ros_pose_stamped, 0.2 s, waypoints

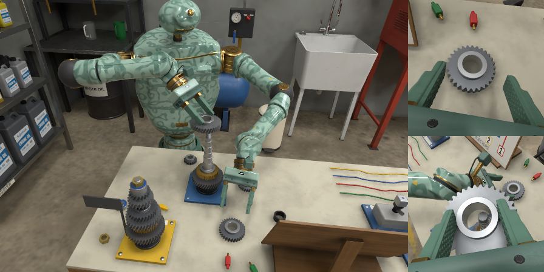R 542 35 1092, 52 56 -64, 74 -68 0, 51. L 714 103 849, 67 -36 -65, -49 -87 -1, 73. Base. Camera 1275 -118 1534, -81 16 -57, 19 98 1
right_pose: {position: {x: 0.5419, y: 0.0350, z: 1.0918}, orientation: {x: -0.830, y: -0.365, z: -0.387, w: 0.169}}
right_gripper: {position: 0.0515}
left_pose: {position: {x: 0.7142, y: 0.1027, z: 0.8494}, orientation: {x: 0.877, y: -0.231, z: 0.409, w: 0.100}}
left_gripper: {position: 0.0733}
base: {forward: 0.0000, left: 0.0000, turn_left: 0.000}

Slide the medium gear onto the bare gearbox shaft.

right_pose: {position: {x: 0.5482, y: 0.0371, z: 1.0891}, orientation: {x: -0.832, y: -0.357, z: -0.391, w: 0.166}}
right_gripper: {position: 0.0413}
left_pose: {position: {x: 0.7135, y: 0.1017, z: 0.8502}, orientation: {x: 0.877, y: -0.230, z: 0.410, w: 0.100}}
base: {forward: 0.0000, left: -0.0001, turn_left: 0.000}
